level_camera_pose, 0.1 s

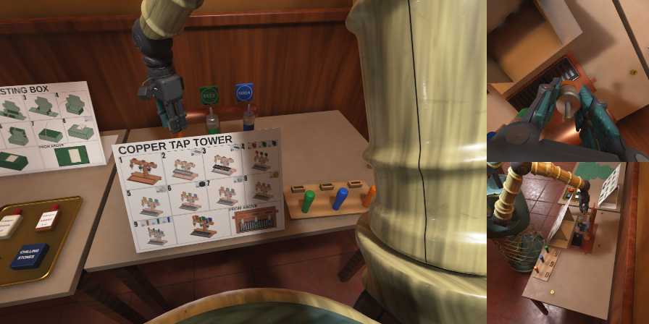R -209 374 562, -1 100 0, -74 0 67, 33. Base. Camera 1321, 0 69 72, 100 0 0
R448594391499600500426500567033 B500500500

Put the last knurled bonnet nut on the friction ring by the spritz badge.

R448593391500600500463500593001
